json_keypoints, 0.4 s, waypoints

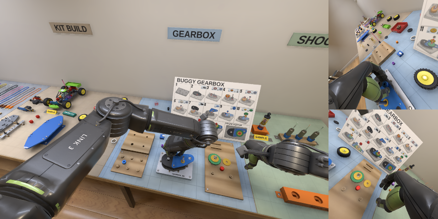R 456 -234 113, -1 -1 -100, 100 0 -1, 30, tips 15 25 124, 24 69 126, 6 69 125, -10 40 66, -21 39 59. L 468 42 65, 0 -2 -100, -15 -99 2, 24, tips 15 -28 124, 24 -66 126, 6 -66 125, -10 -40 64, -22 -39 59. Base. Camera 107 15 625, 74 16 -65, 21 -98 0
{"right": {"points": [457.0, -233.4, 233.2, 431.1, -234.1, 113.4, 480.8, -234.2, 113.0], "thumb": [15.4, 24.6, 124.5], "index": [23.6, 69.3, 125.6], "middle": [6.4, 69.2, 125.2], "ring": [-9.5, 40.1, 65.8], "little": [-21.4, 39.0, 59.3]}, "left": {"points": [468.1, 43.7, 185.2, 464.6, 20.1, 65.6, 471.1, 63.1, 64.8], "thumb": [14.8, -27.7, 124.1], "index": [23.7, -66.1, 125.7], "middle": [6.1, -66.3, 125.4], "ring": [-10.0, -39.7, 64.4], "little": [-21.8, -38.9, 59.4]}, "base": [0.0, 0.0, 0.000]}

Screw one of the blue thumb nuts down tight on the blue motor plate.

{"right": {"points": [457.0, -233.6, 233.5, 430.9, -234.3, 113.8, 481.0, -234.4, 113.3], "thumb": [15.7, 24.3, 124.3], "index": [23.7, 69.3, 125.6], "middle": [6.5, 69.0, 125.6], "ring": [-9.6, 40.2, 65.4], "little": [-21.2, 39.1, 58.9]}, "left": {"points": [468.1, 44.0, 187.1, 483.7, 25.7, 67.5, 454.4, 57.8, 66.7], "thumb": [15.0, -28.0, 124.1], "index": [23.7, -65.2, 125.2], "middle": [6.1, -66.1, 125.4], "ring": [-10.0, -40.2, 65.0], "little": [-21.5, -38.9, 59.7]}, "base": [0.0, -0.1, 0.000]}
